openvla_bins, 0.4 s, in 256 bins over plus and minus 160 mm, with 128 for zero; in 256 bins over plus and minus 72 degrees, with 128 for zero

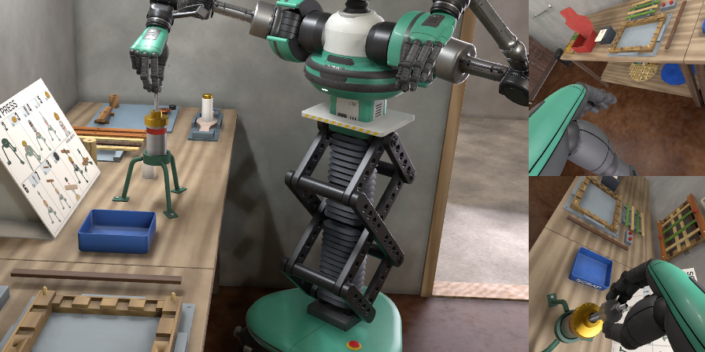R -261 -217 1586, -5 94 35, -25 33 -91, 23, tips 13 24 125, 24 62 126, 6 61 125, -10 41 57, -22 41 52. L 307 -195 1343, -5 93 35, 65 -23 73, 96, tips 15 12 123, 21 -106 124, 4 -106 125, -13 -107 122, -28 -104 102. Base. Camera 1472, 5 -93 -35

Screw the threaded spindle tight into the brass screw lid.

129 128 129 125 204 156 20 129 128 128 128 128 128 128 128 128 128 128 128 128 128 128 128 128 128 128 128 128 255 128 128 128 128 128 128 128 128 128 128 128 128 128 128 128 128 128 128
